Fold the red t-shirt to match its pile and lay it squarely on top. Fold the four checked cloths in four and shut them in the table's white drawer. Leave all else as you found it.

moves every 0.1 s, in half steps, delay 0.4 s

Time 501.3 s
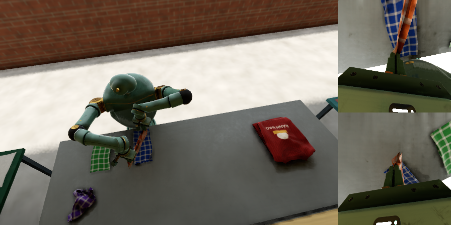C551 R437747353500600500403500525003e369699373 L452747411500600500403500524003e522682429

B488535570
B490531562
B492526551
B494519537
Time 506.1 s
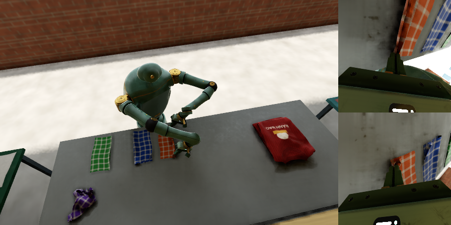C551 R500785378440580492421440488003e466720401 L492785437440580491421440489003e575731494

hold
hold
hold
L498498504
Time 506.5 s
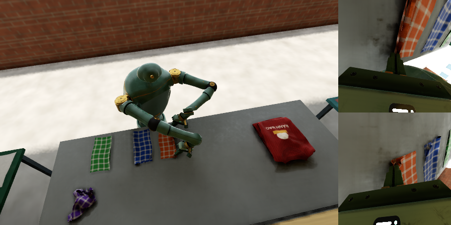C551 R501786378440579491422439488003e468722402 L492786437439579491422439489003e575732495

hold
L500500502
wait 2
R496494500498502502513 L496494502500500500513
R496490502498502500523 L496490502500500500523
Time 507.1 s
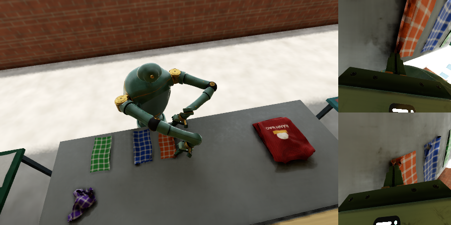C551 R501786379439579491422439488003e468722402 L492786437439579491422439489003e575732495

R508488503500500498500 L508486503500500498500
R524486505501500494500 L524486505501500492500
R541482509502500484500 L540482507502500484500
R545480509503500476503 L545480507503500476503
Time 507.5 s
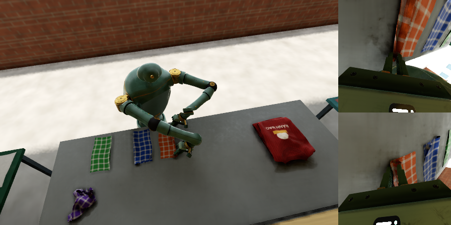C551 R500785378439579491422439489026e467721402 L492785438439579491422439489026e575731495

R536472506505500470500 L538470504503500470500
R524466505506500466507 L524464503506500466507
R512456501506500466500 L510454501506500466500
R504450500506500468505 L502450502506500468505
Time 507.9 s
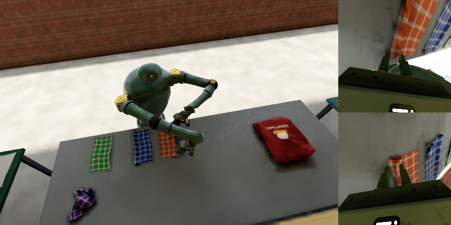C551 R508782380447585492416447489029e469720404 L499782439448585492416447488029e576725497

R498446502505500472500 L496448502505500472500
R494446501505500474504 L492446499505500476504
R490446501505500478500 L490444497503500478500
R488446499504500480504 L490446499502500480504
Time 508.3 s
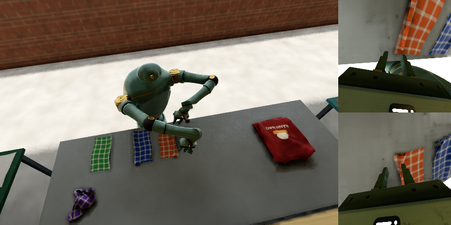C551 R511773380468595495406467487041e458711394 L503773439468595495406468486041e572710492

R488446499504500482500 L490446499504500482500
R488448499502500484500 L488446499504500482500
R490456499502500486500 L488456499502502486500
R492468501503500490500 L492468499501502490500
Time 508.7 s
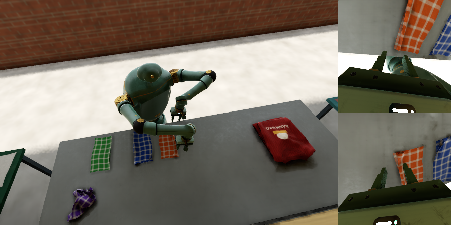C551 R509760380486599498402485486049e447705387 L501761439486599497402486485049e564695487

R496484502 L496484500
hold
R500498500
hold
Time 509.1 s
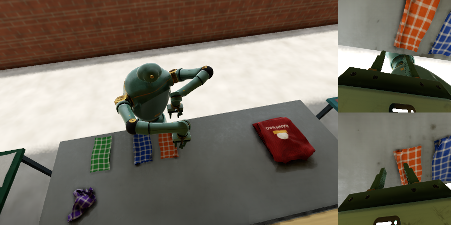C551 R507752380494600499401494486049e439701384 L499752438495600499401495486049e557685485

L500498502
B499496497
B498489491
B497480484
B495472478
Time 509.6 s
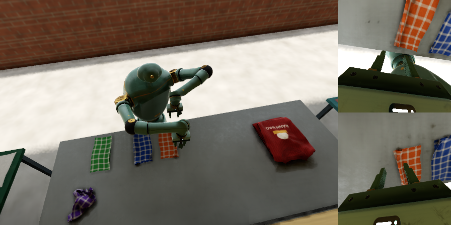C551 R507752379494600500401494486049e439700384 L499752438495600499401495486049e557685485

B493464472
B492457466
B491451461
B489447457
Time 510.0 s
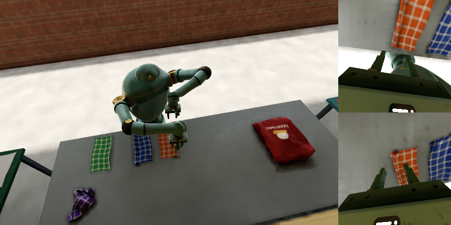C551 R498752375494600500401494489049e427700380 L491752434494600499401494489049e549685476

B488443454
B488439452
B488438451
B487438451
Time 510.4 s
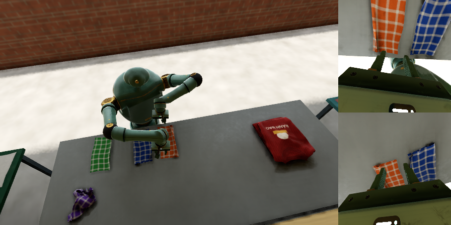C551 R467752361494600500400494499049e394700374 L466752420494600500400494499049e527685456

B487439452
B488441453
B489445456
B490449459
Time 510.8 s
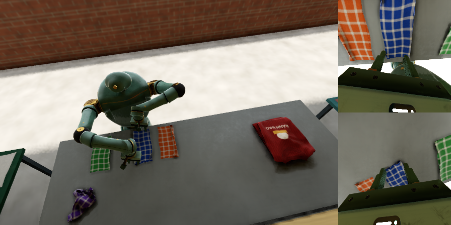C551 R422752347494600501401494513049e352700370 L430752406495600501401495513049e494685433

B491455464
B493461469
B495469475
B496477482
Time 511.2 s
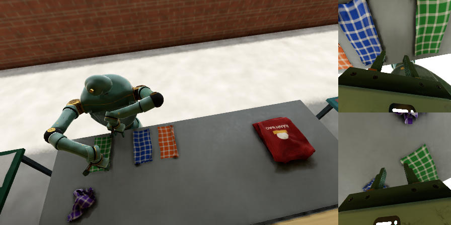C551 R374752340495600502404494527049e313701372 L390752398495600502404495527049e462685416

B497485488
hold
hold
hold
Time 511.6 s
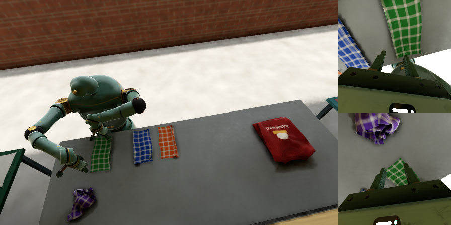C551 R348752339495600502406494534049e290701376 L369752395495600502406495535049e443685408

hold
hold
hold
hold
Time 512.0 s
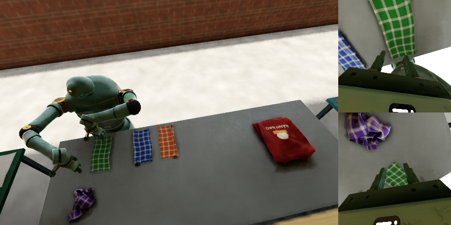C551 R346752339495600502407494535049e288701376 L367752395495600502407494535049e440685408

R501500494498496500500 L512500487498504500500
R502502484498490500500 L522500470496510500500
R507506475496482500500 L536500450494518499500
R508506467496478498500 L546500437492522501500
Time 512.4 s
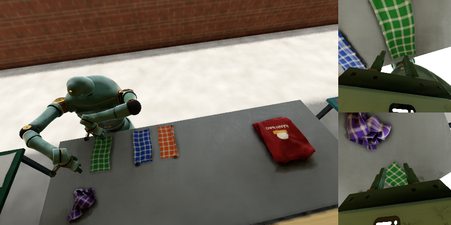C551 R346752339495600502407494535049e288700376 L367752395495600502407495535049e440685408

R508506465494476497500 L550500431490522501500
R508506465494476497500 L552498430490524499500
R508506465494476497500 L550498431490524499500
R506506462494476497500 L550500429490524499500
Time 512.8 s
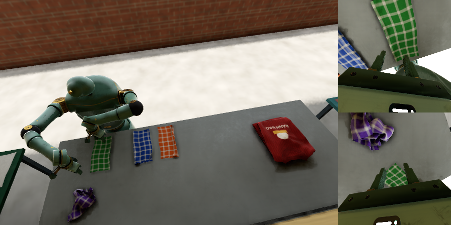C551 R347753335495600500404495527049e290701376 L372752388495600499410496544049e446689408

R508506463494476499500 L550500429488524499500
R508506465494476499500 L550500431488522499500
R508506465494476497500 L550498431490522501500
R506506464494478497500 L548498431490522501500
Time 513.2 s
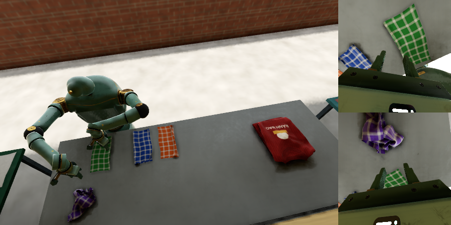C551 R348755327498600495400498507049e295703375 L384752371494600493420499561049e452696408

R507506471494482497500 L539500442492520499500
R504504480496486500500 L531500459492514499500
R503500490 L514498480
R500498498498498500500 L505498494498502500500
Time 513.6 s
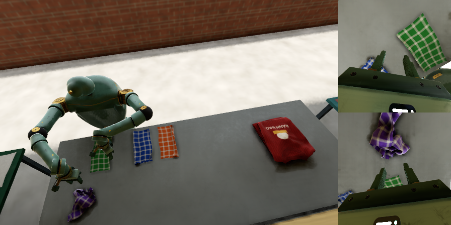C551 R350756320500600492400499492049e300706375 L393752358492599488430503571049e456703408

hold
L498498502
hold
hold
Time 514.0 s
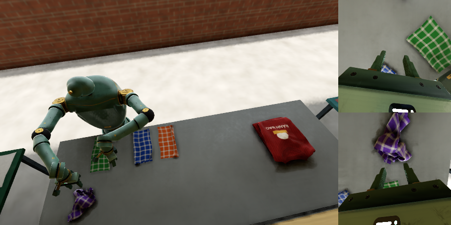C551 R351757316501599490401500484049e302707375 L399752350491598485437506577049e457706408

L498498502
L496498502
hold
hold
hold
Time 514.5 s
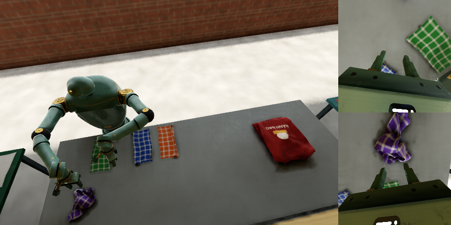C551 R351757316501599489401500484049e301707375 L399752350491598485437506577049e457706408

R502502504500506500497
R503506506500514498494
R505510507502524498500
R507512509502532498496
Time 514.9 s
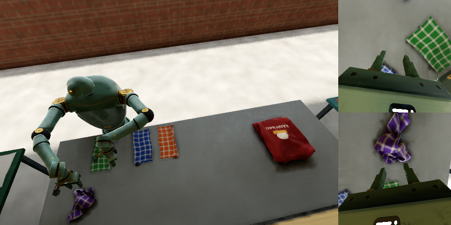C551 R351757316501599489401500485048e301707375 L398752350491598485437506577049e457706407

R509512511502534498500
R507512511502534498495
R507512509502534498500
R507512509502536498496
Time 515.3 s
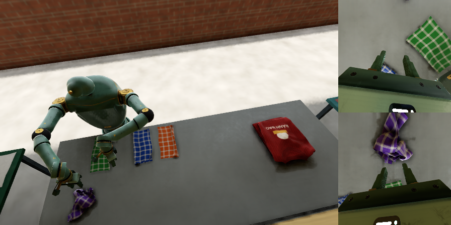C551 R352760317501600491400501503039e302708375 L398752350491598485437506577049e457706407

R507512509500534498500
R507512511500534498496
R505512509502534498500
R505512509502534498496
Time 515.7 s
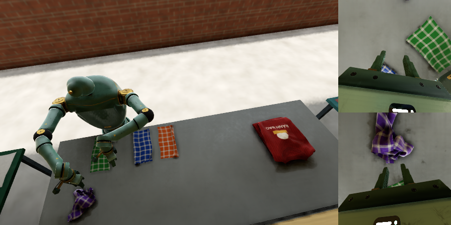C551 R353762319500600493404502529030e303709375 L398752350491598485437506577049e457706407

R507512509502536498500
R507512509502536498496
R505512507502534498500
R503512506502534498496
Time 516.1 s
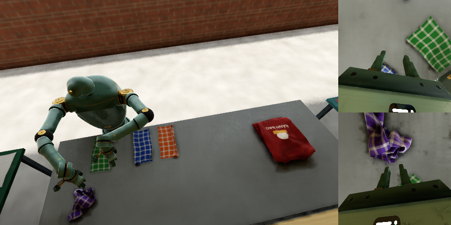C551 R355765320499600494413502549022e304711375 L398752350491598485437506577049e457706407

R503510506502534498500
R505510507502534498496
R506510505500534498500
R504510504500534498500
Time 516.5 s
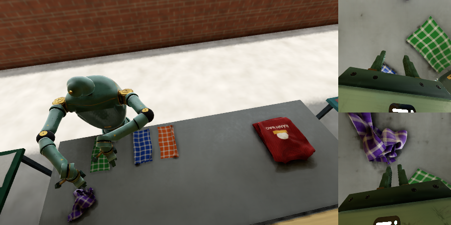C551 R356768322499600496428502569014e305713374 L398752350491598485437506577049e457706407

R502510504502534498500
R502512504502534498497
R504528502502528498500
R506544501500518498500
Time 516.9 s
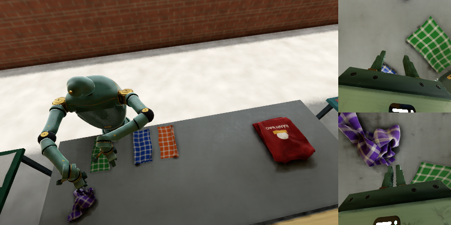C551 R357770323499600498450501587009e306715374 L398752350491598485437506577049e457706407

R506548499500510498500
R505542494
R500524496500500500500
R500508498
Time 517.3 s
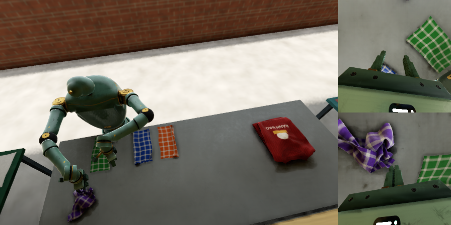C551 R357776323500600500466500594003e307719374 L398752350491598485437506577049e457706407

hold
hold
R500504500
R498512498
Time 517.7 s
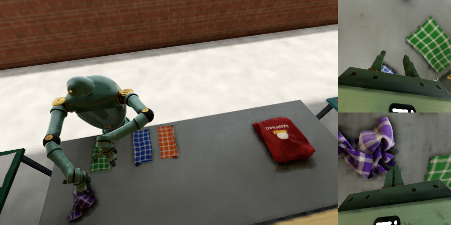C551 R358782322500600500467500594003e308723374 L398752350491598485437506577049e457706407

R498518498
R496522496
R496520496
R498514496
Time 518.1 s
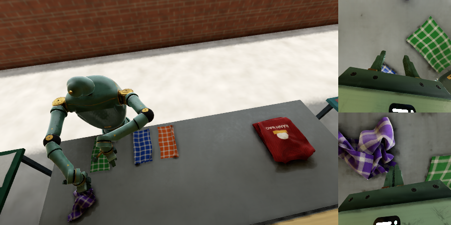C551 R358784321500600500467500594003e309723374 L398752350491598485437506577049e457706407

hold
R500500500
hold
hold
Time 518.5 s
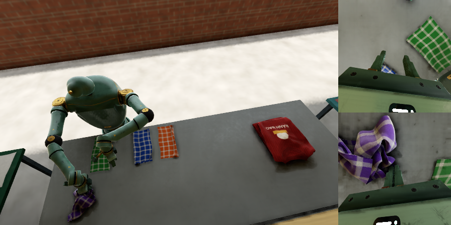C551 R358788320500600500467500594003e310726374 L398752350491598485437506577049e457706407

R500500502
R500502502
hold
R498502500
hold
R500502502
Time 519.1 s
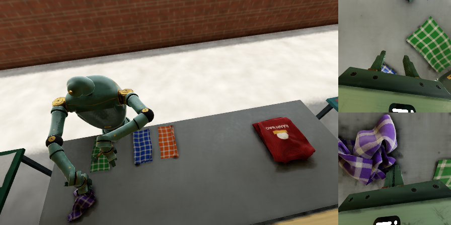C551 R358788320500600500467500594003e310726375 L398752350491598485437506577049e457706407

R499504508
R495504522
R492502531
R490502535
R490502535
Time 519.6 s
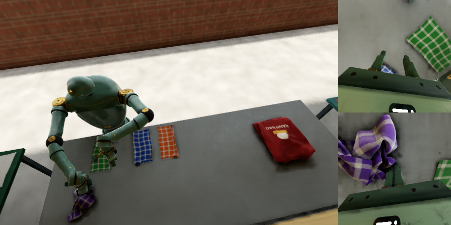C551 R357788320500600500467500594003e309727374 L398752350491598485437506577049e457706407

R492504537
R492502537
R492502535
R490504535
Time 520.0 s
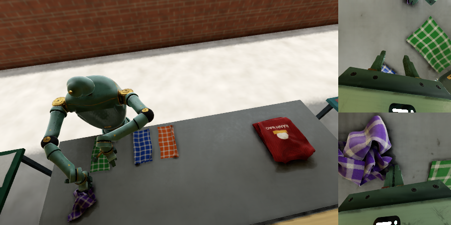C551 R356788326500600499467501594003e300725373 L398752350491598485437506577049e457706407

R492504537
R493502529
hold
R497504506
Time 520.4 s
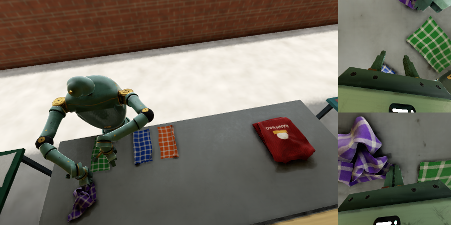C551 R355788333500600499467501594003e294725372 L398752350491598485437506577049e457706407

hold
hold
R498496500500496500500
R498492498502492500517
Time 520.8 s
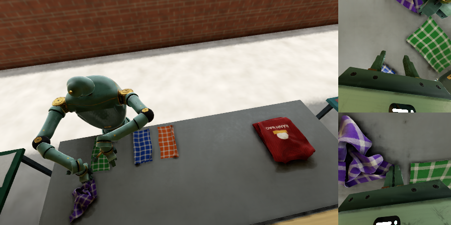C551 R353788337500600499467501594003e291725372 L398752350491598485437506577049e457706407

R501492490
R506496483502496502529
R509498477
R511498475498498500512
R508498479
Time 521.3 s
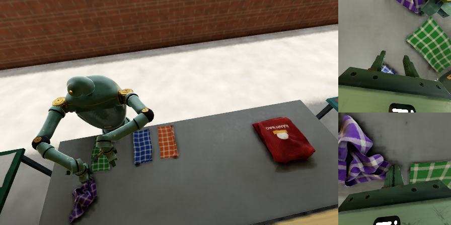C551 R353788337500600500464500593020e292724372 L398752350491598485437506577049e457706407

R506500487
R503500494
hold
R500498500
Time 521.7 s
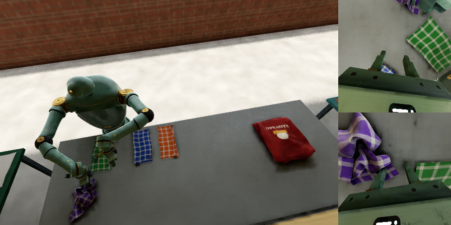C551 R355787331500600500462500593052e297724373 L398752350491598485437506577049e457705407

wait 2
R502494500
R506488501500502500503
R512484497
R521486494500502500500
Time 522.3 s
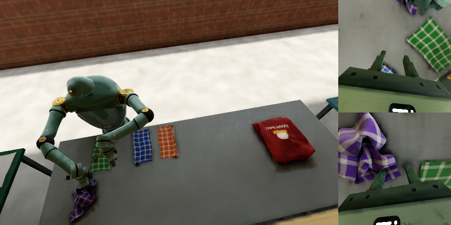C551 R356787330500600500462500593052e298724373 L398752350491598485437506577049e457706407

R523490489500502500500
R524496485
R520504484
R515512490
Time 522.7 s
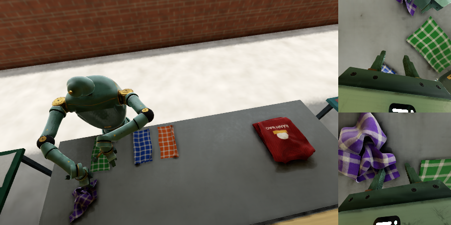C551 R358785330500600500463500593055e301723373 L398752350491598485437506577049e457706407

R509514495
R504512498
R500508500
hold
